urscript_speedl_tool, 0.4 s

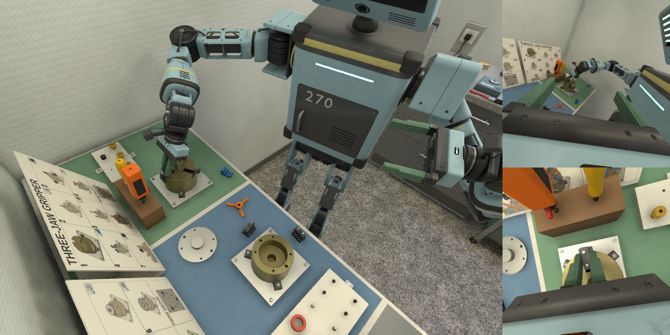R -254 670 591, -31 90 -29, -68 0 73, 14. L 319 353 407, -92 7 39, 37 -23 90, 110. Base. Camera 771, 4 73 68, 100 -5 0

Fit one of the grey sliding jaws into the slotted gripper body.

speedl(in_tool([-0.021, 0.000, -0.010, 0.00, 0.00, 0.00]), a=5) # right
rq_move(255) # right
speedl(in_tool([0.000, 0.000, 0.000, 0.00, 0.00, 0.00]), a=5) # left
rq_move(0) # left
set_base([0.000, 0.000, 0.000])
